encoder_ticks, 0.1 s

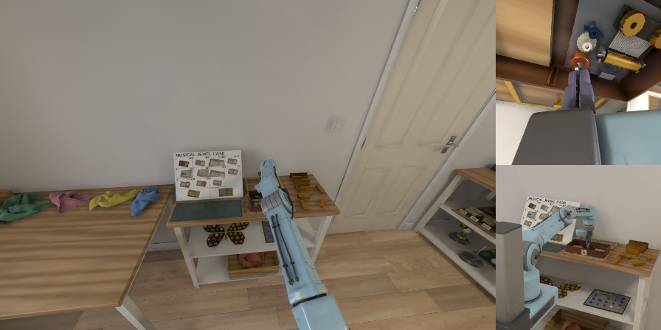R joints -7 79 -39 28 12 91 112, 796 -14 858, 5 0 -100, -50 87 -3, 3. Torso joints 526. Base. Camera 30 176 1536, 85 -8 -52, -10 -100 0
1971,2949,1607,2368,2188,3079,3328,3,526,0,0,2048

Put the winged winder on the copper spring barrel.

1966,2954,1567,2369,2229,3084,3614,0,526,0,0,2048
